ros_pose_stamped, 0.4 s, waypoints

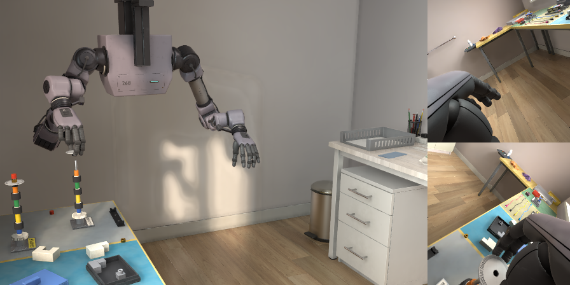R 508 -353 1015, 4 -3 -100, 98 20 3, 47, tips 15 16 125, 23 77 126, 5 78 126, -11 41 63, -27 38 57. L 403 308 862, 21 -17 -96, -97 4 -22, 96, tips 15 12 123, 26 -105 124, 5 -106 125, -16 -106 122, -40 -102 103. Base. Camera 2037 -574 1379, -88 41 -22, 42 91 0
right_pose: {position: {x: 0.5078, y: -0.3530, z: 1.0152}, orientation: {x: 0.631, y: 0.775, z: 0.001, w: 0.025}}
right_gripper: {position: 0.0468}
right_thumb: {thumb_x: 0.0149, thumb_y: 0.0156, thumb_z: 0.1246}
right_index: {index_x: 0.0232, index_y: 0.0772, index_z: 0.1257}
right_middle: {middle_x: 0.0050, middle_y: 0.0777, middle_z: 0.1260}
right_ring: {ring_x: -0.0114, ring_y: 0.0409, ring_z: 0.0633}
right_little: {little_x: -0.0271, little_y: 0.0377, little_z: 0.0566}
left_pose: {position: {x: 0.4026, y: 0.3085, z: 0.8616}, orientation: {x: -0.679, y: 0.721, z: -0.135, w: 0.019}}
left_gripper: {position: 0.0960}
left_thumb: {thumb_x: 0.0150, thumb_y: 0.0120, thumb_z: 0.1231}
left_index: {index_x: 0.0259, index_y: -0.1054, index_z: 0.1244}
left_middle: {middle_x: 0.0050, middle_y: -0.1062, middle_z: 0.1253}
left_ring: {ring_x: -0.0161, ring_y: -0.1063, ring_z: 0.1217}
left_little: {little_x: -0.0397, little_y: -0.1020, little_z: 0.1032}
base: {forward: 0.0000, left: 0.0000, turn_left: 0.000}

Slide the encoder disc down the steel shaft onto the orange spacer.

right_pose: {position: {x: 0.5102, y: -0.3503, z: 1.0103}, orientation: {x: 0.624, y: 0.781, z: -0.001, w: 0.030}}
right_gripper: {position: 0.0320}
right_thumb: {thumb_x: 0.0150, thumb_y: 0.0188, thumb_z: 0.1245}
right_index: {index_x: 0.0233, index_y: 0.0752, index_z: 0.1255}
right_middle: {middle_x: 0.0050, middle_y: 0.0758, middle_z: 0.1258}
right_ring: {ring_x: -0.0113, ring_y: 0.0410, ring_z: 0.0633}
right_little: {little_x: -0.0271, little_y: 0.0377, little_z: 0.0570}
left_pose: {position: {x: 0.4025, y: 0.3071, z: 0.8611}, orientation: {x: -0.679, y: 0.721, z: -0.136, w: 0.017}}
